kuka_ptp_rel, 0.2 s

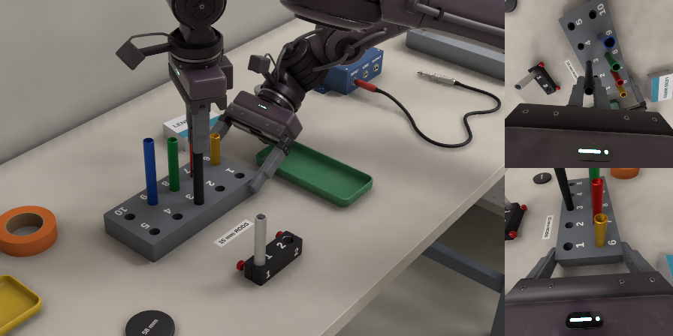R joints 73 -7 -109 40 -15 34 -112, 579 242 24, 0 85 -53, 100 0 0, 100. L joints 116 47 -125 83 -77 19 3, 547 339 139, 0 0 -100, 87 -49 0, 14. Torso joints 710. Camera -100 997 728, 53 -63 -57, -76 -65 2

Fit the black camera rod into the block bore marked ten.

R: PTP_REL {A1 0.01, A2 0.05, A3 0.01, A4 0.09, A5 0.00, A6 -0.05, A7 0.00}
R: GRIP(89.7)
L: PTP_REL {A1 0.70, A2 0.01, A3 0.23, A4 0.06, A5 -0.84, A6 0.33, A7 -0.17}
L: GRIP(0.0)
